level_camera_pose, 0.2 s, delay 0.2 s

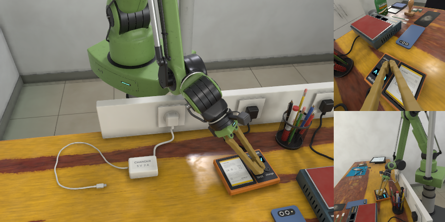R 249 649 505, 61 70 -36, -51 0 -86, 0. Camera 690, 0 66 75, 100 0 0
R562662376561570464449500414000

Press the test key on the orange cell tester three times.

R562660376561570464449500414001
